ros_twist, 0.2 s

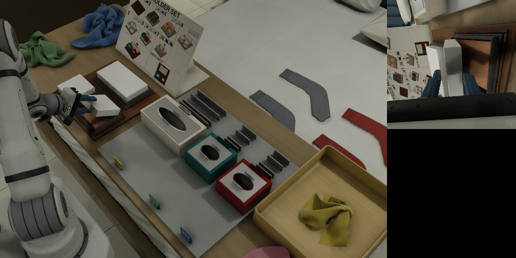R 409 419 98, 82 2 -57, -57 -1 -82, 39. Camera 32 -579 1145, 43 49 -76, 76 -66 0

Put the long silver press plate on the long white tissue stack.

twist: {linear: {x: 0.000, y: 0.000, z: 0.000}, angular: {x: 0.00, y: 0.00, z: 0.00}}
gripper: {position: 0.051}
